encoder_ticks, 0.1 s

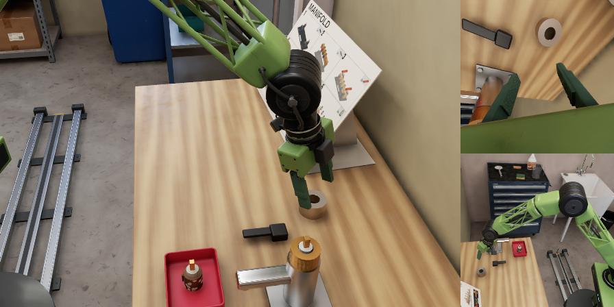R joints -1 40 91 2 34 32, 978 23 1001, 26 3 -96, 51 85 16, 70. Torso joints 621. Camera 908 -646 1616, -11 77 -63, 99 15 0
2035,2502,3086,2073,2432,2406,70,621

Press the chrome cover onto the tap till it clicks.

2010,2508,3113,2058,2359,2228,70,621
